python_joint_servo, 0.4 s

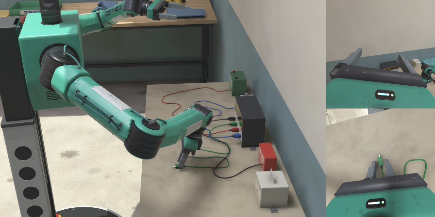R joints 64 51 -87 102 -92 86 -120, 474 -262 28, -34 6 -94, 18 98 0, 26. L joints 61 64 -44 138 33 -49 -131, 563 194 480, 88 -46 -7, -47 -87 -12, 110. Torso joints 673. Camera 198 -1704 993, 13 88 -45, 99 -17 -4
right.servo_j([1.119, 0.894, -1.523, 1.782, -1.605, 1.503, -2.088])
right.gripper.move(0.026)
left.servo_j([1.063, 1.124, -0.764, 2.410, 0.584, -0.851, -2.285])
left.gripper.move(0.110)
torso.move(0.673)

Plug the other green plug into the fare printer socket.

right.servo_j([1.096, 0.886, -1.530, 1.765, -1.622, 1.478, -2.099])
left.servo_j([1.064, 1.122, -0.765, 2.408, 0.584, -0.851, -2.286])
